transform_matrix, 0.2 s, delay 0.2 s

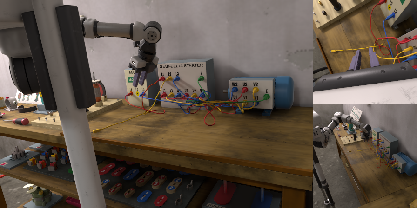R 704 -86 158, 26 44 -86, 86 -51 0, 24. Base. Camera -287 -426 343, 93 26 -26, 24 -97 -11
matrix: 0.441 0.858 0.262 0.704 0.739 -0.513 0.438 -0.086 0.510 0.001 -0.860 0.158; gripper: 0.024
base: 0.000 0.000 0.000

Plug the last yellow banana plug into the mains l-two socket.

matrix: 0.016 1.000 0.010 0.654 0.861 -0.019 0.509 -0.034 0.509 0.000 -0.861 0.128
